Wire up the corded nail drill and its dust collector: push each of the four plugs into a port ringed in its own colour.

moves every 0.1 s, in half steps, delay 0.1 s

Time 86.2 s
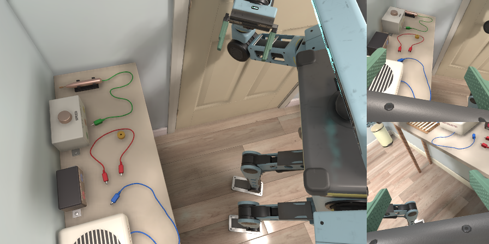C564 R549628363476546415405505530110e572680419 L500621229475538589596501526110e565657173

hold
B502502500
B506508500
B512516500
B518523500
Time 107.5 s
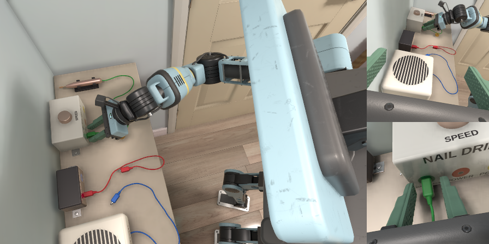C564 R440689329423560479475501597035e539678389 L476621207476538589597501526110e541657151

R529470494
R550458480501500498500
R567460460501500494500
R575470441501500494500
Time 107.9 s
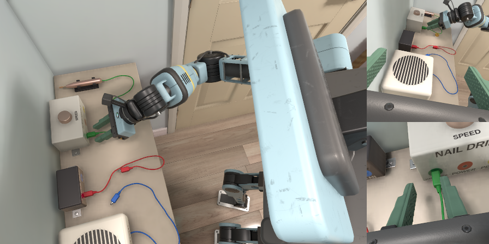C564 R448683326424561479475501597035e539677390 L476621207476538589597501526110e541657151

R576484431501500494500
R575500425502500492500e484512463
R571514423502500492500e484514456
R558524434502500492500
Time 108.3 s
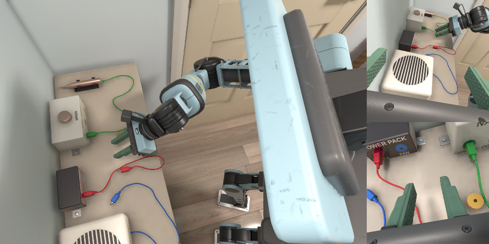C564 R466681309427566480474501597035e536680382 L476621207476538589597501526110e541657151

R538532457501500494500
R519526479502500497500
R507512492
hold
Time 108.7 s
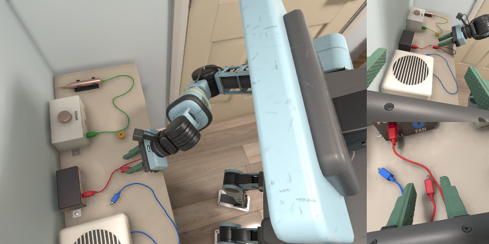C564 R471686303429568481475500597035e536683378 L476621207476538589597501526110e541657151

hold
hold
hold
R497500501
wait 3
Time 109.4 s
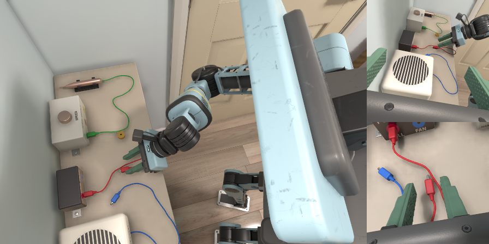C564 R471686303429568481475500597035e536683378 L476621207476538589597501526110e541657151

R495512497500500500485
R491522495500498500500
R489530496
R488530498
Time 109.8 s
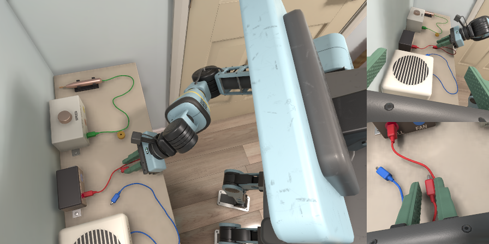C564 R470689302430568481474500597020e536683377 L476621207476538589597501526110e541657151

R492524498
R497516498
hold
R500502500
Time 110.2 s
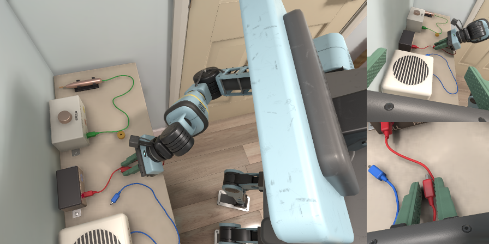C564 R468694302430568481474500597020e538685377 L476621207476538589597501526110e541657151

R500502500500500500480
hold
hold
hold
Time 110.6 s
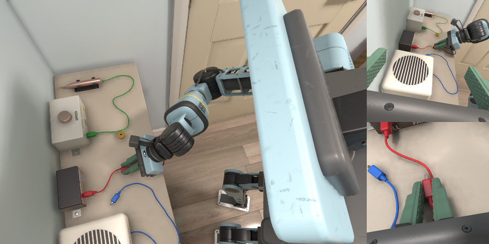C564 R468694302429568481474500597013e538685377 L476621207476538589597501526110e541657151

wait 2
R495474509
R488450521
R472440544
R460448567
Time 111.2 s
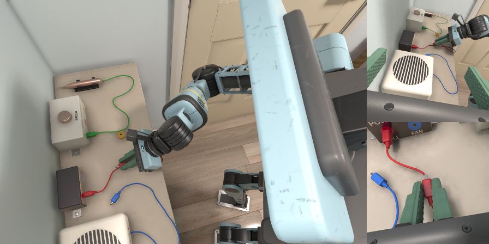C564 R465686307430568481474500596013e535681380 L476621207476538589597501526110e541657151

R450462584
R448478588
R444492590
R445504588500502500500
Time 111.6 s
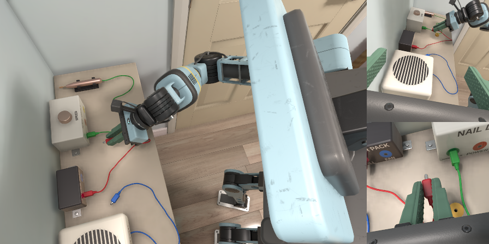C564 R454680325430568480474501596013e537675390 L476621207476538589597501526110e541657151

R444520586
R446534578
R459538552499500502500
R476536526
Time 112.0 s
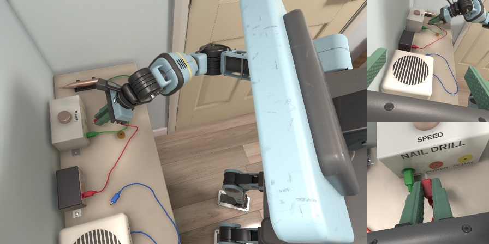C564 R443685341429568480474502597013e541674395 L476621207476538589597501526110e541657151

R489522507
hold
R500500500
hold
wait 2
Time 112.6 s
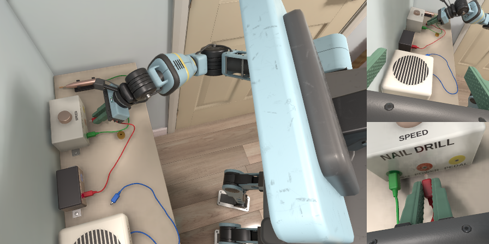C564 R442688342429568480475501597013e541675395 L476621207476538589597501526110e541657151

R501500498
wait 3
R492500498
R487500495
R487500495
R489500499
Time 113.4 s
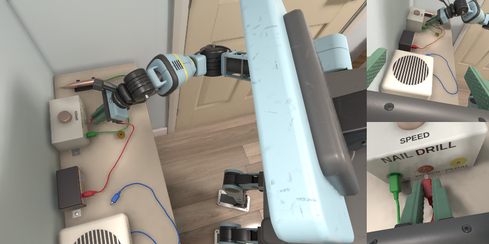C564 R440688341429568480475501597013e540674394 L476621207476538589597501526110e541657151

R489500499
R489500496
R489500496
R487500495
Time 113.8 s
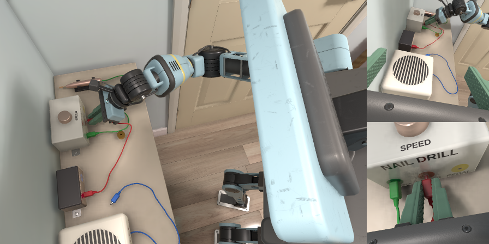C564 R438688341429568481475501597013e539674393 L476621207476538589597501526110e541657151

R485500494
R482500495
R482500495
R481500494
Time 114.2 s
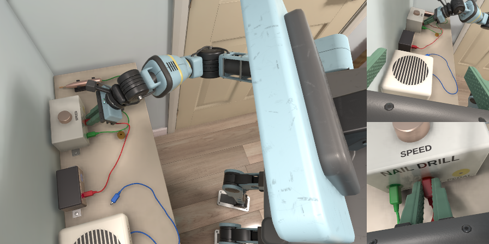C564 R437688341430568481475501597013e537674391 L476621207476538589597501526110e541657151

R479500493
hold
hold
R487500495
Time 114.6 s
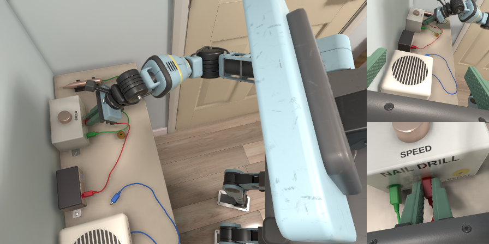C564 R437688341430569481475501597013e537673391 L476621207476538589597501526110e541657151

R495500497
R498500499
R501500498
R501500498
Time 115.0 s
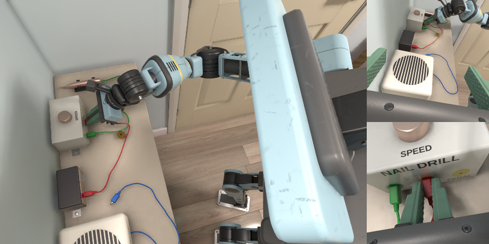C564 R437688341429568481475501597013e538674392 L476621207475538589596501526110e541657151

hold
R501500498500500500500
hold
R503500499500500500521
hold
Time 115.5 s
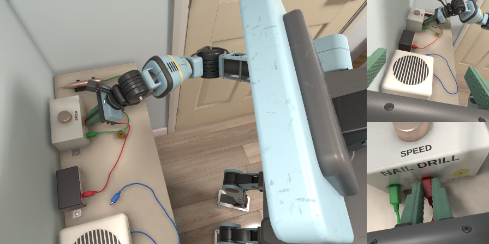C564 R437688341429568481475501597014e538674392 L476621207476538589597501526110e541657151

hold
hold
R501496498
R512476495
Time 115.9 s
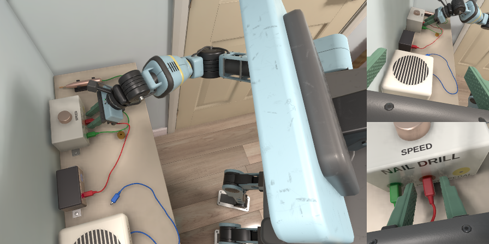C564 R437688341429568481475501597034e538674392 L476621207476538589597501526110e541657151

R524454486500498500500
R537444464500486500500
R544448440499474502500
R547460421499468502500e491486499
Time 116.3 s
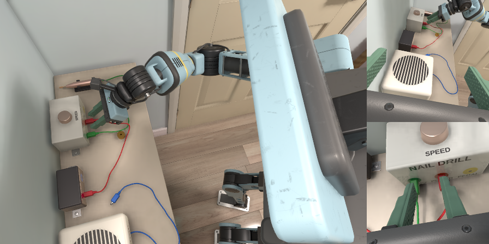C564 R445678333431567474466501594034e537671393 L476621207476538589597501526110e541657151

R547472409497468501500
R544484403497470501500
R542496402499472502500
R540504401499472502500
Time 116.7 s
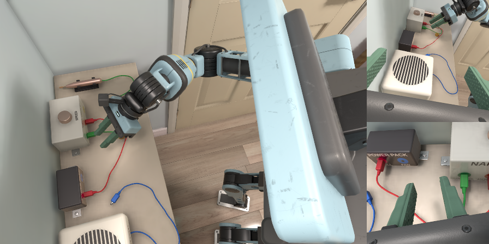C564 R453674315437566460448502585034e535671391 L476621207476538589597501526110e541657151

R539510400497470501500
R535518403496470502500
R533528406498468503500
R530538420499466502500
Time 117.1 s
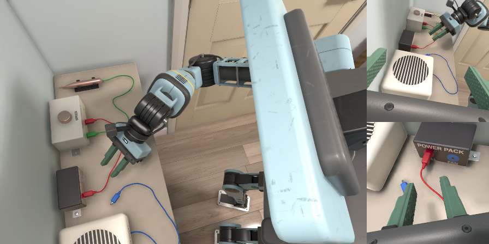C564 R461677294446565446430501572034e531673382 L476621207476538589597501526110e541657151

R522542437499466502500
R512538463497474501500
R504528484497482501500
R502516497
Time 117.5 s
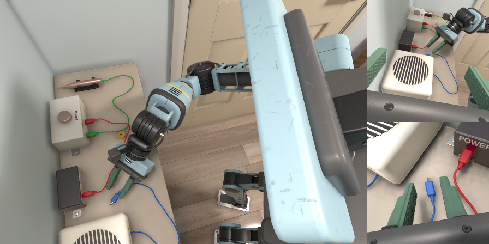C564 R465685283458563435417501555034e531677377 L476621207476538589597501526110e541657151

hold
hold
hold
R498510496500500500493
R494522490
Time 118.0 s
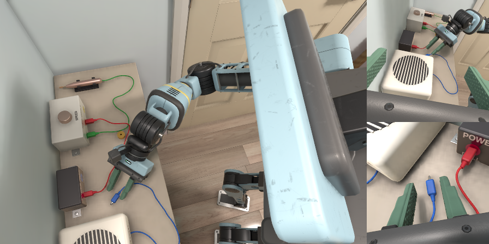C564 R465686283459563434415501553034e531677377 L476621207476538589597501526110e541657151

R494530487
R493528489
R496524495
R497516498
